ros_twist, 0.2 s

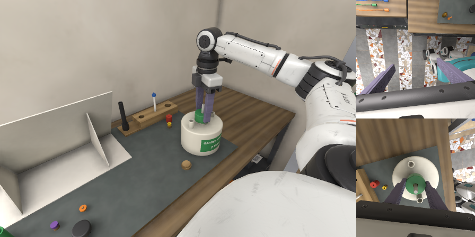R 389 -549 155, 0 0 -100, -84 54 0, 57. L 229 341 371, 0 0 -100, 0 -100 0, 128. Base. Head -51 35. Camera 123 -68 513, 51 -64 -57, -78 -62 0

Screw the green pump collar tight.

right_twist: {linear: {x: 0.000, y: 0.001, z: 0.007}, angular: {x: -0.05, y: 0.01, z: -0.02}}
right_gripper: {position: 0.047}
left_twist: {linear: {x: 0.000, y: 0.000, z: 0.000}, angular: {x: 0.00, y: 0.00, z: 0.00}}
left_gripper: {position: 0.128}
cmd_vel: {linear: {x: 0.000, y: 0.000}, angular: {z: 0.00}}
head: {pan: 0.00, tilt: 0.00}
